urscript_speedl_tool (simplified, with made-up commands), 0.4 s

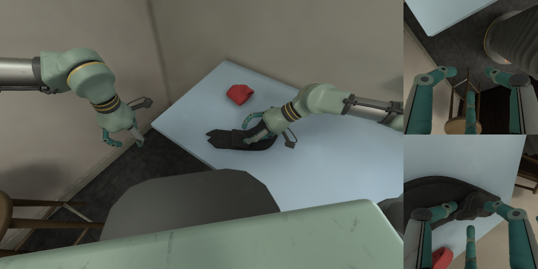R 182 507 337, -57 82 4, -82 -57 6, 58, tips 0 -37 147, 32 19 146, -32 18 146. L -227 435 276, -1 100 0, 86 0 -52, 60, tips 0 38 147, 33 -19 147, -33 -19 147. Base. Head -8 56. Camera 1366, 0 83 56, 100 0 0

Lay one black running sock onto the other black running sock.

right: speedl(in_tool([0.001, 0.011, -0.030, 0.28, 0.16, -0.27]), a=5)
right: rq_move(150)
right: set_thumb([0.000, 0.000, 0.000])
right: set_index([0.000, 0.000, 0.000])
right: set_middle([0.000, 0.000, 0.000])
left: speedl(in_tool([0.000, 0.001, 0.000, 0.00, 0.00, 0.00]), a=5)
left: rq_move(147)
left: set_thumb([0.000, 0.000, 0.000])
left: set_index([0.000, 0.000, 0.000])
left: set_middle([0.000, 0.000, 0.000])
set_base([0.000, 0.000, 0.000])
set_head([0.00, 0.00])
